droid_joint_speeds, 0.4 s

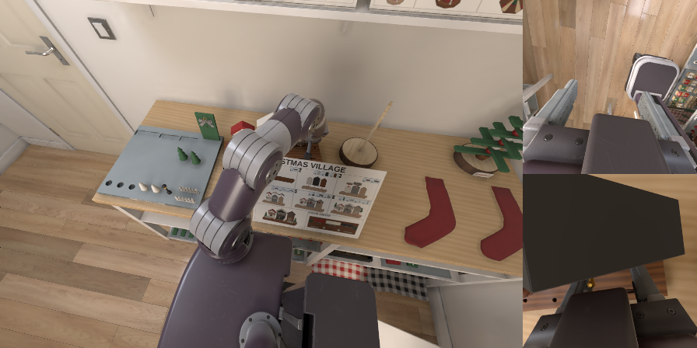R joints 117 47 36 59 49 25 -82, -125 -705 96, 13 -44 -89, -97 -22 -4, 57. L joints 48 18 25 104 0 33 -48, 299 453 209, 0 0 -100, 0 -100 0, 94. Torso joints 753. Base. Head -80 59. Camera -49 -67 833, 9 -51 -86, -98 -17 0

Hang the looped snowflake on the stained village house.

[0.00, -0.01, 0.01, 0.00, 0.01, 0.00, -0.01, 0.29, 0.00, 0.00, 0.00, 0.00, 0.00, 0.00, 0.00, 0.00, 0.000, 0.000, 0.000, 0.000, 0.00, 0.00]
